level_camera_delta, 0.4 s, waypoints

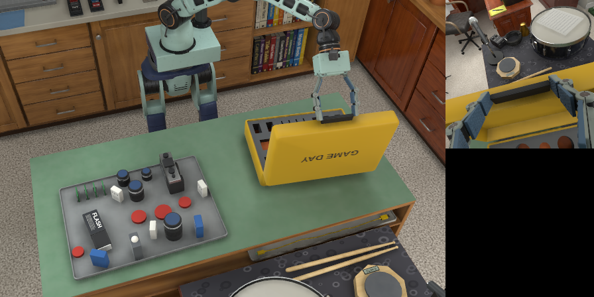R 368 1039 1093, 14 69 -71, -98 0 -19, 100. Base. Camera 2294, 2 74 67, 100 -2 0

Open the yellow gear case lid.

R506508468494501500494
